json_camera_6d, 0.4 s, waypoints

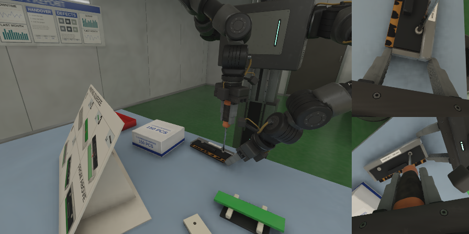R 182 7 631, -1 93 36, 49 32 -81, 29. L 211 151 648, -42 57 70, 73 -24 64, 58. Base. Camera 392, 0 -93 -36
{"right": {"position": [0.182, 0.007, 0.631], "rotation": [0.870, -0.174, 0.461, 0.492, 0.319, -0.810], "gripper": 0.029}, "left": {"position": [0.211, 0.151, 0.648], "rotation": [-0.534, -0.784, 0.317, 0.732, -0.241, 0.638], "gripper": 0.058}, "base": [0.000, 0.000, 0.000]}

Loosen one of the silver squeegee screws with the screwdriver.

{"right": {"position": [0.182, -0.001, 0.627], "rotation": [0.996, -0.032, 0.087, 0.093, 0.359, -0.929], "gripper": 0.000}, "left": {"position": [0.210, 0.151, 0.648], "rotation": [-0.533, -0.784, 0.318, 0.733, -0.240, 0.636], "gripper": 0.048}, "base": [0.000, 0.000, 0.000]}
